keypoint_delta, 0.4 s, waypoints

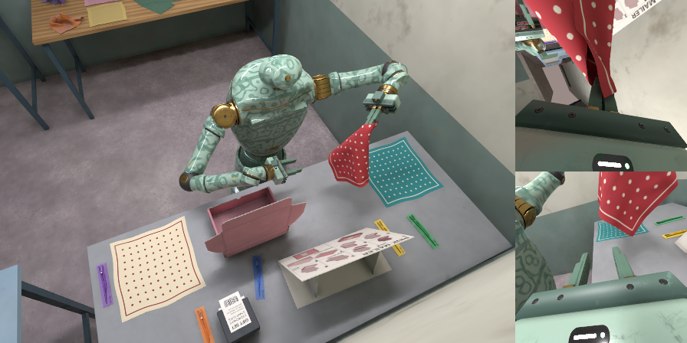R 171 1044 716, 90 20 39, 40 0 -92, 41. L 397 789 716, -53 27 -81, 64 -49 -59, 2. Base. Camera 2039, 1 84 55, 100 -1 0

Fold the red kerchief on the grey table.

R500500500 L503508501494484500497476494 B500500500
